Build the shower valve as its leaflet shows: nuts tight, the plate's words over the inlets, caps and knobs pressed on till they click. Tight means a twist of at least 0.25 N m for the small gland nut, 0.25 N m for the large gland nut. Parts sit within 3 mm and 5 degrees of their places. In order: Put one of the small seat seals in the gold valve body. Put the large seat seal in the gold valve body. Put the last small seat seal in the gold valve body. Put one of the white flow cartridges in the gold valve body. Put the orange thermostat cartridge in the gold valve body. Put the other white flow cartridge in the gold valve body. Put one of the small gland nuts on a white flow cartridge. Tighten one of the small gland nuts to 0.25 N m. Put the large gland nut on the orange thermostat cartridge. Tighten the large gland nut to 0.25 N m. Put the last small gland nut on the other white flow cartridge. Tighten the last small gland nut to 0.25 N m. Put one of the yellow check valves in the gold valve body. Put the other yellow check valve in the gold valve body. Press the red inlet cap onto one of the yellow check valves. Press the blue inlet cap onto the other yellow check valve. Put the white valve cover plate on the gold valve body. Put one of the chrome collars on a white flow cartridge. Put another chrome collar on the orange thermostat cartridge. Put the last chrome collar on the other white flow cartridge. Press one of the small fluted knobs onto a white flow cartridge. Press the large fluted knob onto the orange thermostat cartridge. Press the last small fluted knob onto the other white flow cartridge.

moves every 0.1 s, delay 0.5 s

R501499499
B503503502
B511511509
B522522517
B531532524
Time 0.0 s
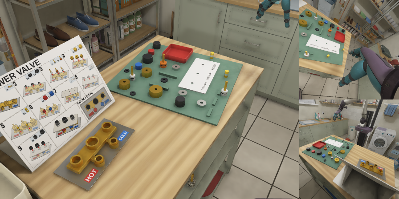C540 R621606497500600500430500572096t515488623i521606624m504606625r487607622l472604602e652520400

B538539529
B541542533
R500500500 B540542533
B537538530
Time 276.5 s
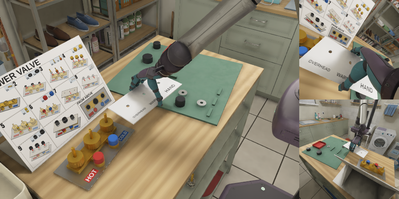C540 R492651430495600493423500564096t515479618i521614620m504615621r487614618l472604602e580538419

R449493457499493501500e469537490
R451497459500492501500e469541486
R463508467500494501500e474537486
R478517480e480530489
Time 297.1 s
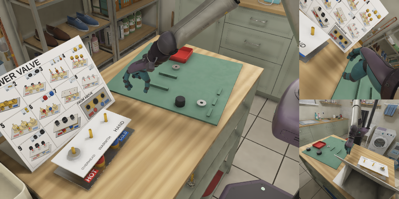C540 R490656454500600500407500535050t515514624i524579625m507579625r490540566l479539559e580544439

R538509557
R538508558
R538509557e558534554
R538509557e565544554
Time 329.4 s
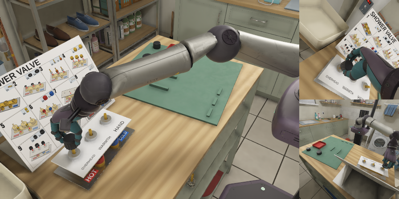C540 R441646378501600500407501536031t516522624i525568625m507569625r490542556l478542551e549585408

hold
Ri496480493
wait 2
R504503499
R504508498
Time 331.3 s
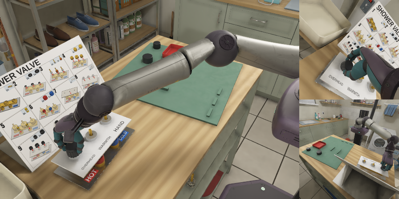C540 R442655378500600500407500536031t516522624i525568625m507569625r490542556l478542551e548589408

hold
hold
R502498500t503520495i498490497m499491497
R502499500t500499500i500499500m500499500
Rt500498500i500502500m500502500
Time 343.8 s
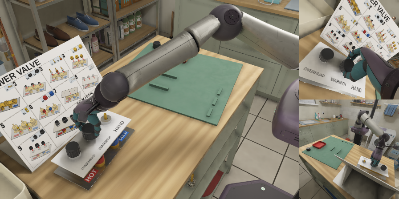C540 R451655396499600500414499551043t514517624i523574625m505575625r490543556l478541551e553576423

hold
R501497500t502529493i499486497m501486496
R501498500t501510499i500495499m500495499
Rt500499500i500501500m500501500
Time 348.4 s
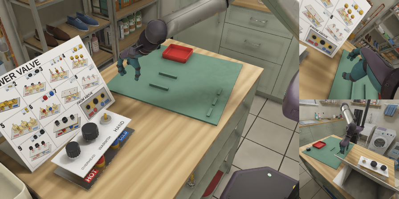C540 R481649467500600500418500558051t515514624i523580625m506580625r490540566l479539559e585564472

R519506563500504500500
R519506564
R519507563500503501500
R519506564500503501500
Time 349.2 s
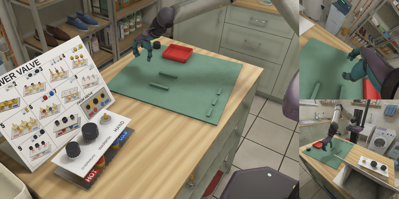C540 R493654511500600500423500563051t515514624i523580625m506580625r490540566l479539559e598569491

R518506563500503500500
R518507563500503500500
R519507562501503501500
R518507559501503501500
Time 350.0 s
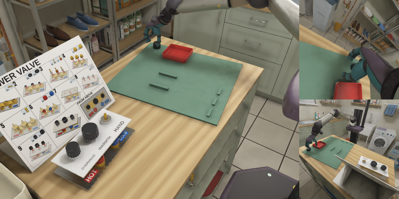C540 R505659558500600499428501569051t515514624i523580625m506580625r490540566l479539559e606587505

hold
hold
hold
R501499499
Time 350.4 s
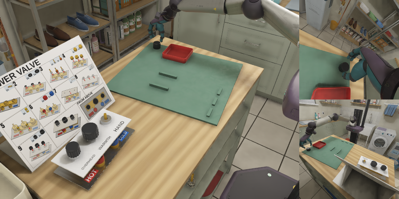C540 R509662572500600499430500571051t515514624i523580625m506580625r490540566l479539559e604596505

hold
R501499498
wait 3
R501509499
R501518498501500500500
R501524498
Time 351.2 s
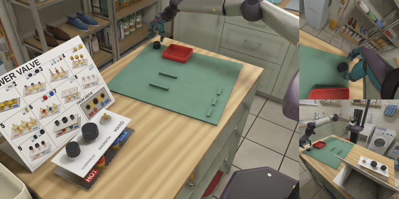C540 R509662572500600500430500571051t515514624i523580625m506580625r490540566l479539559e603598505

R502521498
R502513499
hold
hold
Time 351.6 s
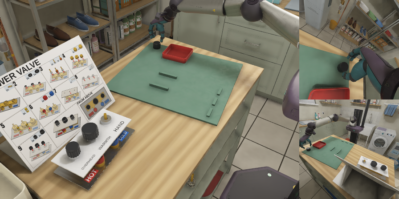C540 R509665572500600500430500571051t515514624i523580625m506580625r490540566l479539559e603599505

hold
R501500499t500505500i500495500m500495500
R501501499
Rt500505500i500495500m500495500
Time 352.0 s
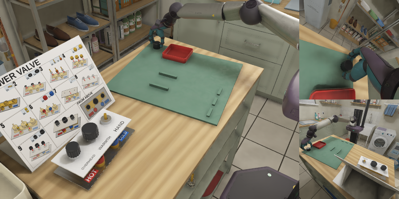C540 R509671572500600500430500571051t515514624i523580625m506580625r490540566l479539559e603601505

Rt500504500i500495500m500495500
Rt500504500i500495500m500495500
Rt500504500i500495500m500495500
Rt499500500i500495500m500498500
Rt500501500i500499500
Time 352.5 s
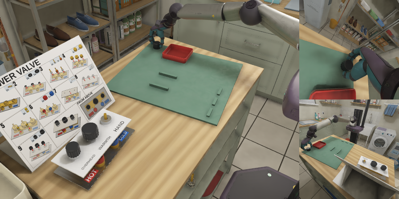C540 R510671572500600500430500571043t515518624i523576625m506575625r490540566l479539559e603602505

Rt501514497i499494499m500493498r500500498l500500499
R500498497t502528492i499489497m499488495r500500497l500500497
R497491487m499488495
R493484474t502527492i499486496m500486495r500500497
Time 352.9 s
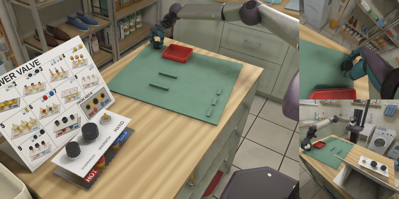C540 R509671572500600500430500571036t515520625i524570626m506571626r490540566l479539559e603602505

R488481457500499500500i498486496r500500497l501501498
R484484444t502527492l501501498
R482488437t503528491m499486495r500500497l501501498e494464489
R481490435500499500500t503532489i498484495m499484494l500500498e490465484
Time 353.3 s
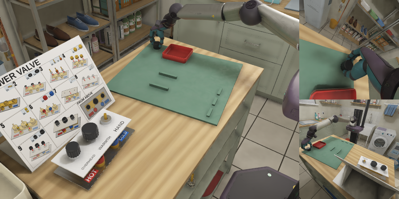C540 R509671572500600500430500571032t515523624i524569625m506570625r490540564l479539558e603602505

R481490435t504535487i498483494m499482493r500501497l500500498
R481489435499499500500t504536486i498482494l500500498
R481489434499499500500r500501498l500501498
R481489435r500501498
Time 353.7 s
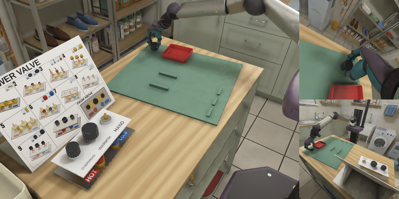C540 R504665554500600500429500571032t515523624i524569625m506570625r490540561l479540555e605588504

R481489435500499500500
R481489435500498500500
R481490435r499501499
R481489436
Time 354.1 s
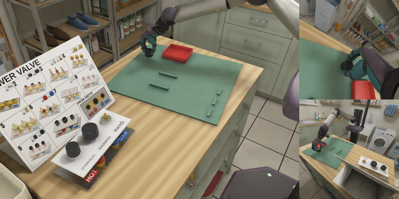C540 R498662534500600500429500570031t516523624i525568625m506569625r490541558l479540553e601580499

R481489436500499499500
R481489435
R481490435500499500500
R481489436500499500500
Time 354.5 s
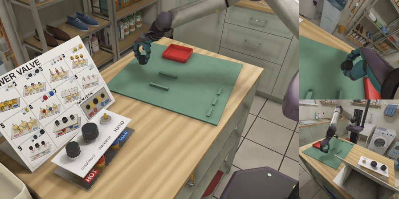C540 R490659509499600500428499569031t516523624i525568625m506569625r490542556l478541551e594571489

R481489436
R481489436499499500500e478501465
R481489435
R481489436500498500500
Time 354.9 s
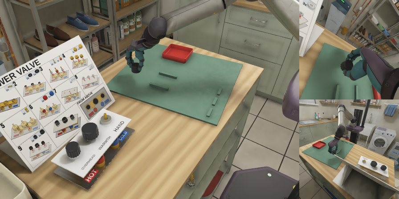C540 R483655486500600500427500568031t516523624i525568625m506569625r490542556l478541551e587569479

R481489436
R481490436
R481490436500499501500
R482489436
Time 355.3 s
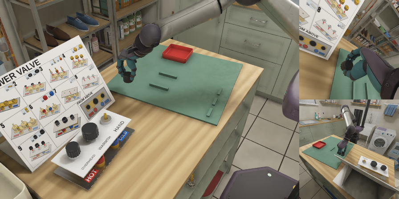C540 R476652464500600500426500567031t516523624i525568625m506569625r490542556l478541551e580569467

R482489436
R482489438500499500500
R486495449
R490499463500499500500
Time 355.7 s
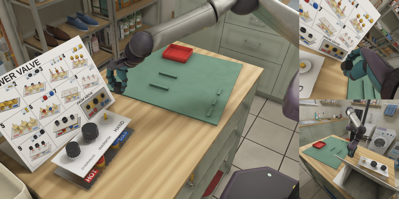C540 R470649444501600500425500566031t516523624i525568625m506569625r490542556l478541551e574572457

R496501480
hold
hold
Ri496481494r500501499
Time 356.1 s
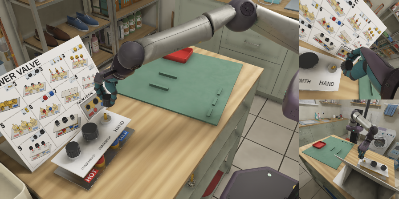C540 R463646422500600500425500566031t516523624i525568625m506569625r490542556l478541551e568578441

hold
hold
hold
R501498501
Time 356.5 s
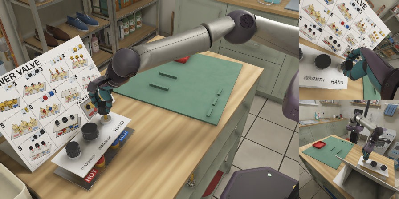C540 R461646415500600500424500565031t516523624i525568625m506569625r490542556l478541551e566583432

hold
R502498501
hold
hold
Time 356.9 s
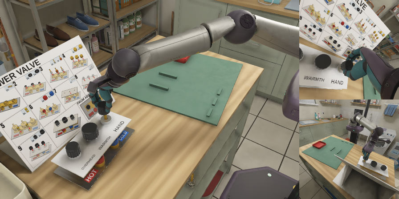C540 R461646415500600500424500565031t516523624i523569625m505569625r490543556l478541551e566583432

hold
hold
R502505500
R503510500
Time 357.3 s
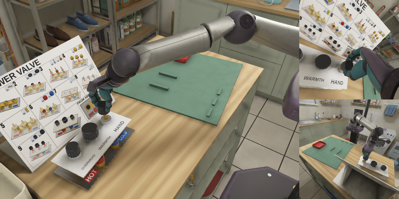C540 R461646415500600500424500565031t516523624i523569625m505569625r490543556l478541551e566583432

R503515500
R503515501
R502516501
R502516500t503535487i498481494
R502515500
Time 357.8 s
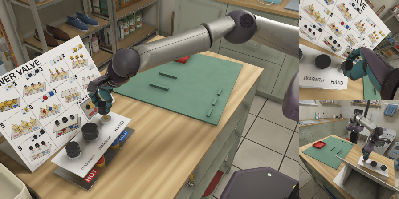C540 R461647415500600500424500565031t516523624i523569625m505569625r490543556l478541551e566583432

R502511500
R502506500
hold
hold
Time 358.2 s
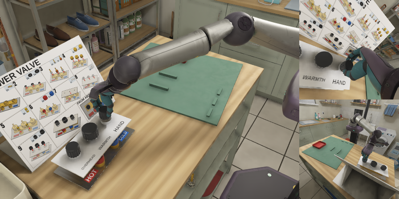C540 R461653415500600500424500565031t516523624i523569625m505569625r490543556l478541551e566585432

R502500500
R502497500
R502496500
hold
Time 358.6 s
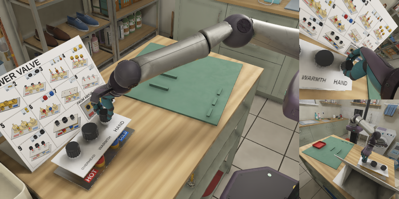C540 R461655415500600500424500565031t516523624i523569625m505569625r490543556l478541551e565587432

Rt502535487
hold
hold
R502498500t501519495i499490497m501491497
R502499500t501500500i500499500m500499500
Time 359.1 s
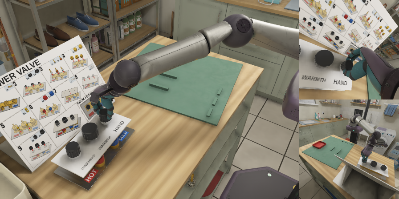C540 R461655415500600500424500565031t516523624i523569625m505569625r490543556l478541551e565587433

Rt500498500i500502500m500502500
R502497499t500496500i500504500m499504500
R502485500t500490500i500510500m500510500r500499502l500499502
R504471501t499487500i500516500m501515500r500497503l500499504
R513461502t499491500i500510500m501510500r500498506l500499503
R524459503t499497500i500504500m501504500r500499504l501499505
R534460504i500499500m500499500l501499504
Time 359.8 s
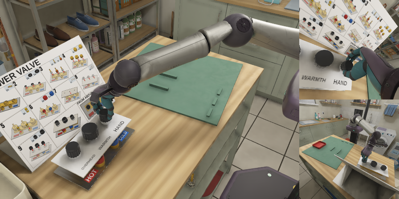C540 R461655415500600500424500565036t516521624i524571625m505571625r490543556l478541551e565587433

R539464504t500501500r500500502l501499504
R537470503m500499500r500500502l500500502
R532476503r500500502e520467513
R520485502r500500502l500500501
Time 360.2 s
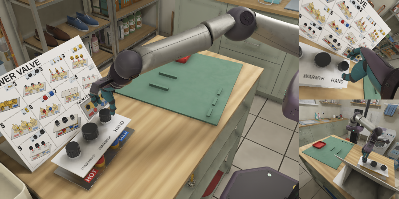C540 R463646415500600500424500565061t515509624i524585625m506585625r490540560l478540555e567582434

R511492501r500500502
Rr500500502
hold
hold
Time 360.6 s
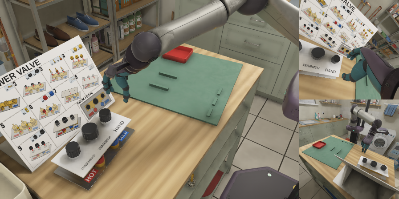C540 R475634416500600500424500565059t515510624i524584625m506584625r490540563l478539559e574566443

hold
hold
hold
hold
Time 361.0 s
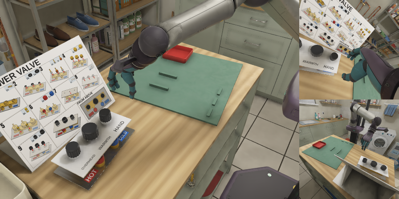C540 R479631417500600500424500565059t515510624i524584625m506583625r490540565l478539560e577560444

hold
hold
hold
hold
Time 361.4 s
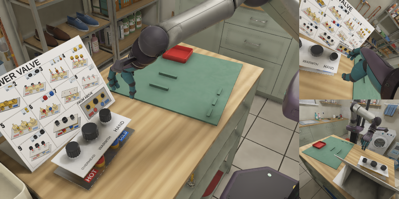C540 R479631417500600500424500565059t515510624i524584625m506583625r490540566l478539560e577560444

hold
hold
hold
hold
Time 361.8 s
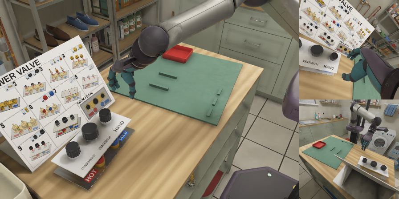C540 R479631417500600500424500565059t515510624i524584625m506583625r490540566l478539560e577560444

done
